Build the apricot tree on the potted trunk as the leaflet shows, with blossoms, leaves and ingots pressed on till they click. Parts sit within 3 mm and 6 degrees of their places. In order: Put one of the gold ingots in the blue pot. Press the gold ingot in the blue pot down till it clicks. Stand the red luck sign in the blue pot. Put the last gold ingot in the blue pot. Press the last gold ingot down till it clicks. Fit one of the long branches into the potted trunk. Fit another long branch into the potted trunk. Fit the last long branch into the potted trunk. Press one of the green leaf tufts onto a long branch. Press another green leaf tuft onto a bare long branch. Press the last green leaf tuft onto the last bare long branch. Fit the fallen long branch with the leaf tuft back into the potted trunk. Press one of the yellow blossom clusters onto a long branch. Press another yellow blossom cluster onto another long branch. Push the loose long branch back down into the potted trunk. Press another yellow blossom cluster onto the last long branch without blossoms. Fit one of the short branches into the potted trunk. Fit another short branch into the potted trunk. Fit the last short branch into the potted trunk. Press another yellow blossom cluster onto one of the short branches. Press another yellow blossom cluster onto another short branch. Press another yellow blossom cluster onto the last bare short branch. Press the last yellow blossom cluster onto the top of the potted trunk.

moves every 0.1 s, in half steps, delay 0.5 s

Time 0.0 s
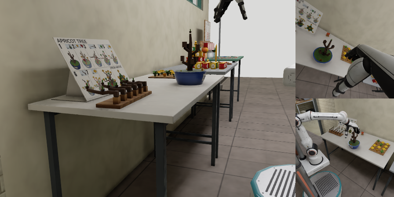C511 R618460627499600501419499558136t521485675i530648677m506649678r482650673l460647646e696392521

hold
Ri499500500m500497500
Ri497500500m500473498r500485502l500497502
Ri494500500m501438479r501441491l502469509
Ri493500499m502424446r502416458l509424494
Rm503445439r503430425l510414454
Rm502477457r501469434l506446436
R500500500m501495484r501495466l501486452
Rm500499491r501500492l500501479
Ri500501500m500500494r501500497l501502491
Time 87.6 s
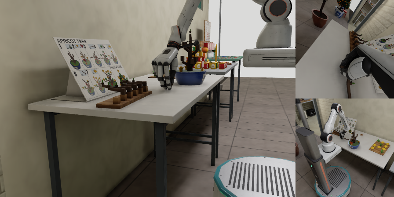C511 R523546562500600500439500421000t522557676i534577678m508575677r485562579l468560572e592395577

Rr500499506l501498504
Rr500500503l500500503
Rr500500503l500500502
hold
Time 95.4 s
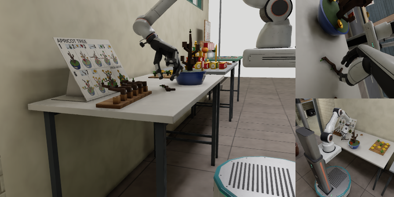C511 R521536571496594465599508510037t521538676i534596678m508596677r486557594l470556584e576413572

R502502499523520492500
R502500499519516494500
R501498497512512498500
R503500498506506499500
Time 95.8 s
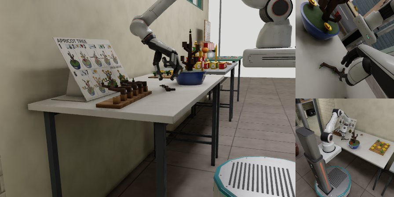C511 R521536571499599485600499492037t521538676i534596678m508596677r486557594l470556584e573416569

hold
hold
hold
R501520502503500501500t500504500i500496500m500496500
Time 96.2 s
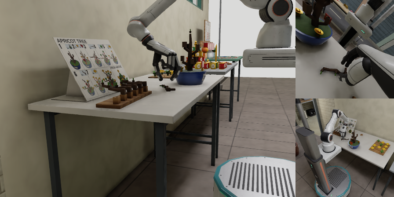C511 R521537571503600500598497479037t521538676i534596678m508596677r486557594l470556584e572418567

R502542499504500500500
R503544498i500496500m500496500
R503530501t500499500i499500500m500501500
R503518501t501508498i499496499m500497499r500500498l501500499
R503512501t502521494i498490497m500491497r500500496l501500496
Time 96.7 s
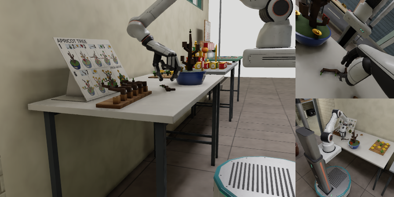C511 R521538571504600501598497478037t521538676i534596678m508596677r486557594l470556584e571419566

Rt503532489i498484495m500485494r500500496
R503500501t502527490i498486496m500487495r500500496l501501496
Rt498484505i501507502m500506503r500500503l500500503
Rt499486505i501507502m500504502r500500502l500500502
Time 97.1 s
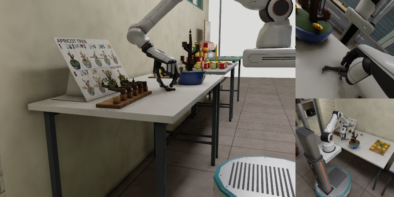C511 R521546571504600503598496478030t521541676i534592678m508592677r486557594l470556584e569424566

Rr500501499l500500499
Rt500492502i501502501m500503501r500500502l500500502
R503498501m500502501
Rl500500503
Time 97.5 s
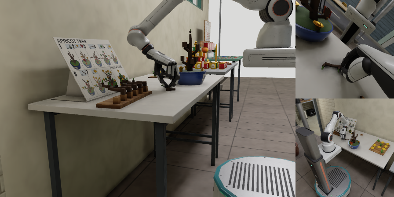C511 R521547571504600503598497478000t523563670i532582675m509583675r486557589l470556580e569424566

Rl500500501
hold
hold
hold
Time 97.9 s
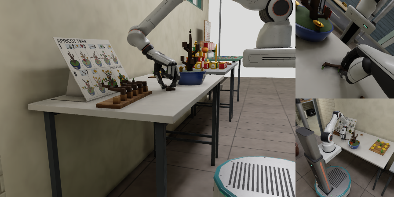C511 R521548571504600502598497478022t522546676i533589677m509589677r486557592l470556583e569424566

Rt500502500i500498500m500498500
Rt500504500i500496500m500496500
hold
Rt500503500i500496500m500496500
Rt500503500i500496500m500496500
Rt500503500i500496500m500496500
Rt500503500i500496500m500496500
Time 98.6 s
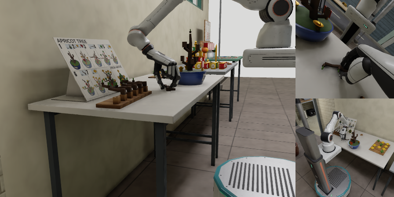C511 R521548571504600502598497478021t522546676i534587678m509587678r486557594l469556584e569424566

Rt499503500i500496500m500496500
Rt499500500i499500500m500501500
R501502502t500504499i499499499m500499499r500500499l501500499
R501504502t501508497i499498498m500498498r500500496l501501496
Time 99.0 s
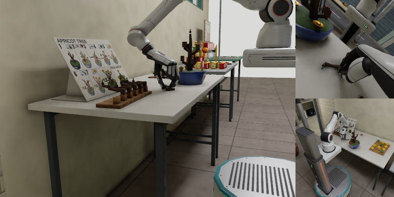C511 R521548571504600502598497478012t522549676i534583678m509582678r486557594l469556584e569424566

R503502501i500497499m500496499
Rt501507498i500496499m500496499r500500496l501501496
R503502501r500500496l501501497
Rr500500496l501501497
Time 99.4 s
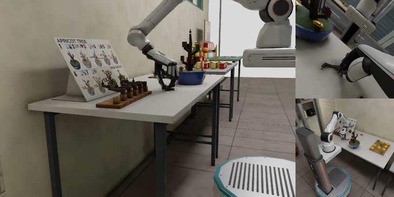C511 R521548571504600502598497478010t521550677i533582678m509582678r486557594l470556584e569425566

R503504501r499501496l500501497
Rr499501496l500500497
Rr500501496l500500497
R503502501r500501496l500501497
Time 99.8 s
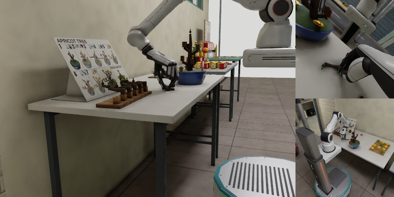C511 R521548571504600502598497478009t522551676i534581678m509581678r486557587l470557579e568425566

hold
R503504501r499502498l500501498
hold
hold
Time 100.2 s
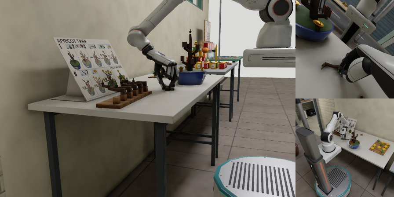C511 R521548571504600502598497478009t522551676i534581678m509581678r486558583l470558575e568425566

Rr500502499
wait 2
R503486501
R503470501
R503458501
R502456503499500503500
R495456516493500508500
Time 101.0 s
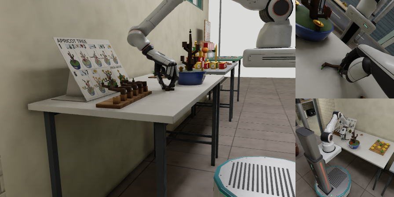C511 R521548571504600502598497478009t522551676i534581678m509581678r486561580l469559572e568425566

R491456528490500515500
R485450543485500522500
R482444554482498529500
R482440561481496531500
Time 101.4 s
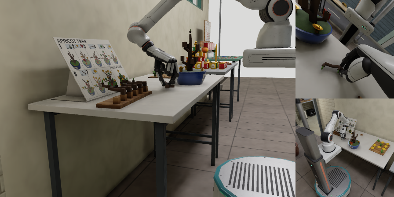C511 R521542571503600502598497479009t522551676i534581678m509581678r486561580l469559572e571419566

R484442562480496530500
R488442564480494530500
R491442565481492531500
R498440565481492531500
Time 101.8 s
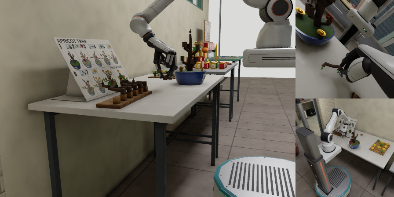C511 R518532578489599493597509479009t522551676i534581678m509581678r486561580l469559572e579408572

R503442570483490530500
R506446572484488532500
R507452570484488532500
R505458570484488529500
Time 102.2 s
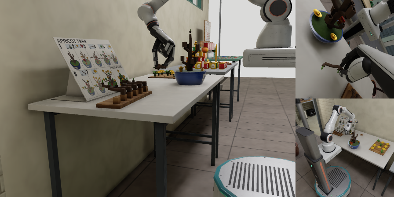C511 R513518591467592477594529480009t522551676i534581678m509581678r486561580l469559572e590398581

R502466568484486529500
R499476563485484531500
R499482560487484530500
R500488557487484530500
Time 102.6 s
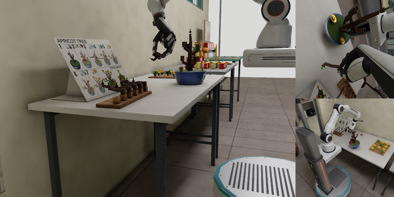C511 R512506605449577462586548482009t522551676i534581678m509581678r486561580l469559572e599393589

R504492553487482530500
R511496551488482532500
R518500547490480531500
R528504542492480530500
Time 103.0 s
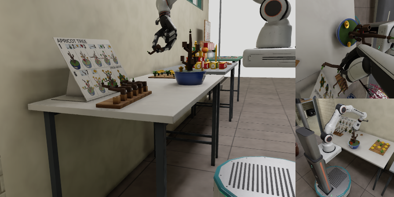C511 R511498619439559447575564485009t522551676i534581678m509581678r486561580l469559572e602396598

R538506538492480530500
R547508531492478530500
R555512524493476529500
R560514517495478528500
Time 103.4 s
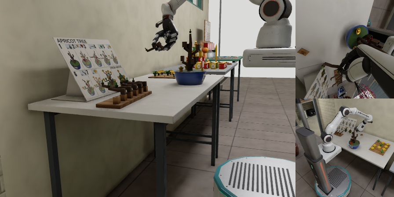C511 R512496631437539433561578488009t522551676i534581678m509581678r486561580l469559572e603402608

R562512509495478528500t501507498m499496498
R561512498496476525500
R557512491498478522500
R542508488500484516500
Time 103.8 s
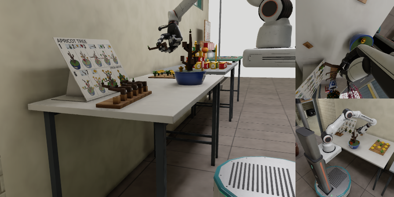C511 R523497639445519419542591492009t522551676i534581678m509581678r486561580l469559572e606408617

R525502491501490511500
R510500494
hold
hold
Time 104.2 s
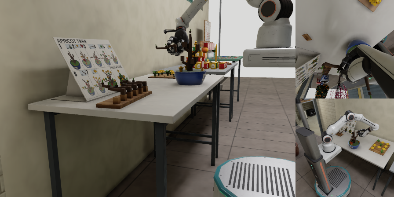C511 R536499639456507411526596495009t522551676i534581678m509580677r486561580l469559572e610410621

hold
hold
R503498496498500501500
R502498495
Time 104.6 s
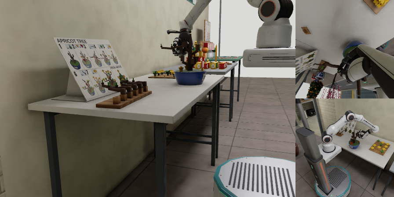C511 R540500638461505408520598497009t522551676i534581678m509580677r486561580l469559572e611409622

hold
R499498498
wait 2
R506504494502498512500
R511508491506496522500
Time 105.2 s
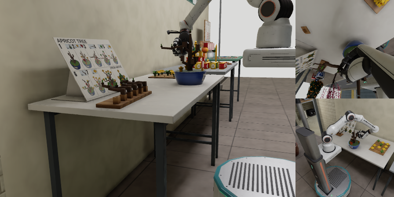C511 R540500637461504408520598496009t522551676i534581678m509580677r486561580l469559572e611409622

R510506494505498520500
R507502496503500510500
R503500496502500503500
hold
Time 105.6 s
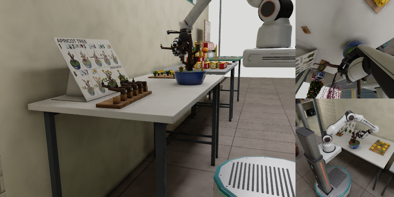C511 R540500637461504408518598496009t522551676i534581678m509580677r486561580l469559572e611409622

hold
hold
hold
R502500499498502501500
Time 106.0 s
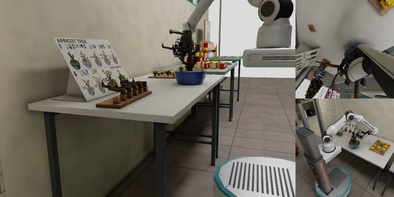C511 R542502636462502407507600499009t522551676i534581678m509580677r486561580l469559572e613408622

R502506499
R502512499
R501510497
hold
hold
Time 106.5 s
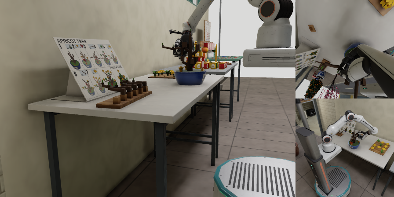C511 R542502636462501408506600499009t522551676i534581678m509580677r486561580l469559572e613408622

hold
R502500499
R502504499501500502500
R503508496
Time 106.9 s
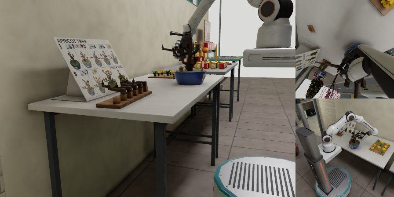C511 R542504636462501408506600498008t522551676i534581678m508580677r486561580l469559572e612409623

R503510496501500502500
R502510499
R502510499
R501510497
R501508497501500497500
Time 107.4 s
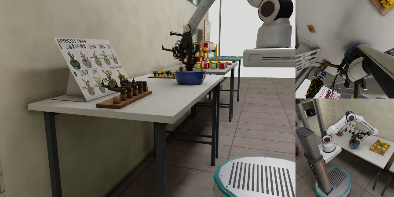C511 R542505636462501408505600499008t522551676i534581678m508580677r486561580l469559572e612410623

R502508499500500496500
R502506499498500497500
hold
Rt500508498m500499500
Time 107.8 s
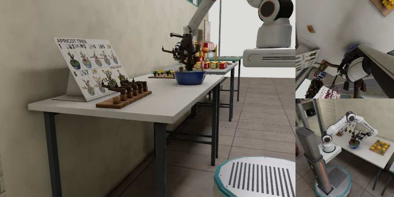C511 R542507636462501408505600499008t522551676i534581678m508580677r486561580l469559572e612411624

hold
Rt500507498
Rt500503500i500499500
R503500498t500499500i500501500m500500499
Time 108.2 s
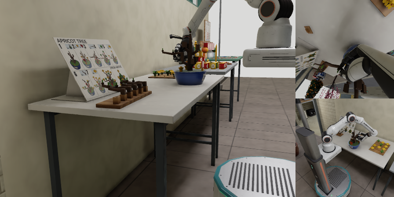C511 R542509636462501408507600498008t522550676i534581678m508579677r486561580l469559572e611412624

Rm500501500
Rt500499499i500502500m500503500
Rt500498499i500503500m500503500
Rt500496500i500506500m500506500r500500501l500500501
R502496499t499489500i500511500m500512501r500500504l500499502
R507496508i500511500m500512501r500499506l501497507
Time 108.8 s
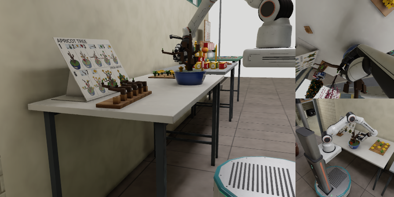C511 R542509636462501408507600498010t522549677i534581678m508579677r486561580l469559572e611412624

R514498522t499494500r500497510l501498505
R519496538m500504500l502497505
R520492551499500498500r500499503l501498504
R514478549500498496500r500500503l501498504
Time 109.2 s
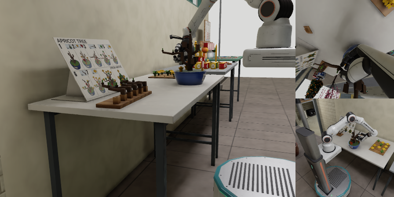C511 R542509636462501408507600498019t522545676i534586678m508584677r486561580l469559573e611412624

R506464540499498494500
R496442518500498488500l500501502
R487424493500496484500r500499502
R474410466504494482500l500501501
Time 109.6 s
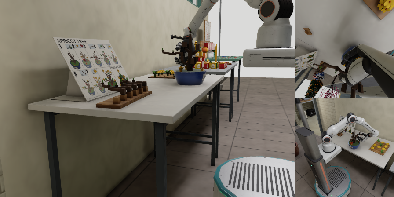C511 R545509642462501408508600498037t521537676i534595678m509595678r486558590l470555580e613416628

R467414445505494481500
R461420430507492480500l500500501
R453430421509492479500
R447446415510492481500
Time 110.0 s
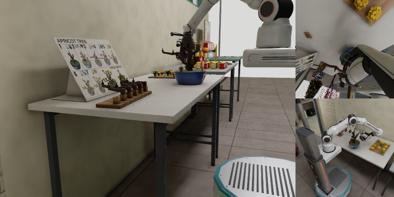C511 R545497649463505407517598498037t521537676i534595678m509596678r486558593l470555583e613414627

R445460410512492484500
R443472406514492485500
R441484407515492487500
R437492409515494489500
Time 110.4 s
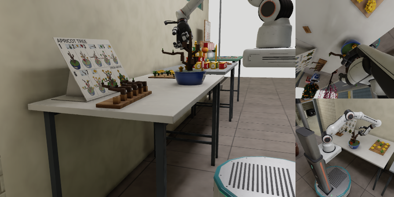C511 R537481635468516407532594505037t521537676i534595678m509596678r486557594l469555584e610402614

R438498411517494493500
R437502412517494493500
R434506411518494495500
R436508415519494496500
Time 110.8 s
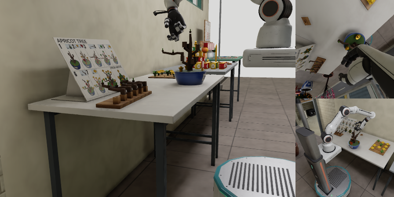C511 R526476618475528407542589515037t521537676i534595678m509596678r486557594l469555585e604396601

R434508415519494496500
R434510415521492497500
R434512415522492499500
R434518415522492502500
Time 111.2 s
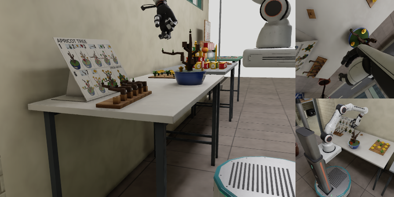C511 R512477598482541411547583529037t521537676i534595678m509596678r486557594l469555585e597396591

R435524417523492503500
R439530417522492506500
R443536415523492508500
R448544419523490508500
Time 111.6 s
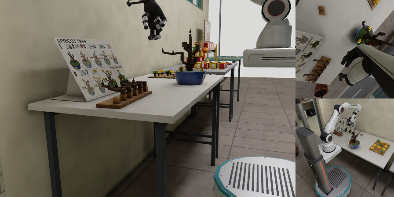C511 R497480580489555418547576545037t521537676i534595678m509596678r486557594l469555585e588400581

R451550422522490511500
R457556423521490513500
R461560423521488513500
R466564423521488513500
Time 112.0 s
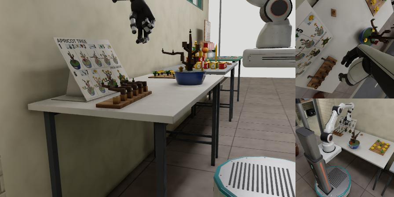C511 R481488559494570429541566563037t521537676i534595678m509596678r486557594l469555585e579408569

R467566425520488516500
R471568424520486519500
R477568426520486519500
R482564432517488518500
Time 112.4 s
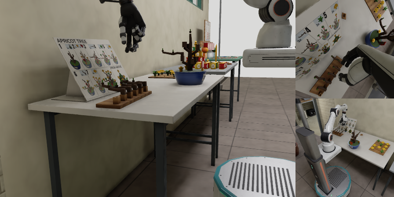C511 R472499544494580440532558575037t521537676i534595678m509596678r486557594l469555585e572417557

R488558438514488517500
R496540456511492515500
R503522473506494510500
R506508490
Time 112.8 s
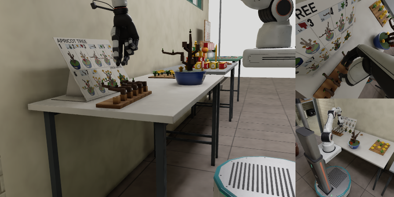C511 R465515527491588453517548586037t521537676i534595678m509596678r486557594l469555585e570424545

R503502498
hold
hold
hold
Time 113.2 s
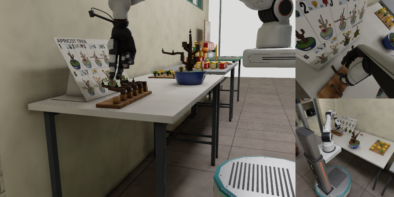C511 R462526515485591461505541591037t521537676i534595678m509596678r486557594l469555585e571427537

hold
R504496503
R503496505
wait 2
R503500501i500501500
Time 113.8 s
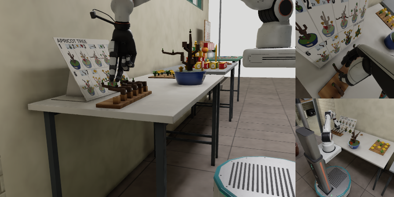C511 R462527514484591461504540591037t521537676i534595678m509596678r486557594l469555585e571427537

R502512495501500502500t500504500i500497500m500496500
R500524488
R499528487503500501500t500504500m500496500
R499526489t500503500i500497500m500496500
R500520491t500503500i500497500m500496500
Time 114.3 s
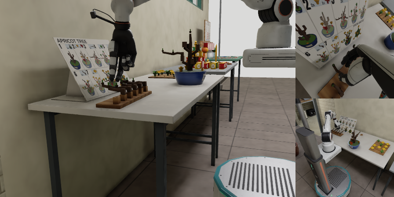C511 R462527514484591461504540591037t521537676i534595678m509596678r486557594l469555585e571426537

R503516494t500503500i500497500m500496500
R502512495t500503500i500496500m500496500
R502510495t500503500m500496500
R503506496t500503500i500496500m500496500
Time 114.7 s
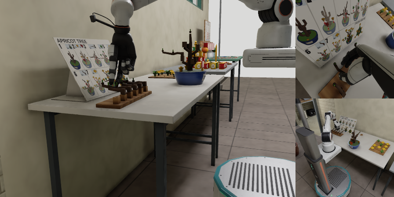C511 R461532512484591462504539592029t521542676i534593678m508592678r486557594l469555585e569431535

R502502499t500503500i500496500m500496500
Rt500503500i500496500m500496500
Rt500503500i500496500m500496500
Rt500504500i500496500m500495500
